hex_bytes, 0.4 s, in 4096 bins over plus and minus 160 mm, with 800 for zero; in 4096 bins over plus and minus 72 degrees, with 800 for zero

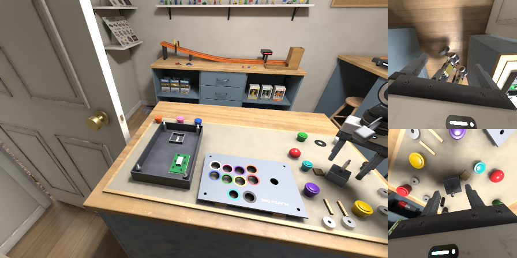R 422 339 305, 0 100 0, -67 0 74, 60. L -409 223 -11, 0 100 0, 42 0 91, 110. Base. Camera 418, 0 59 81, 100 0 0

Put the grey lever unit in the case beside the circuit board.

8047FE9BF800800800746800800800800800800000800800800
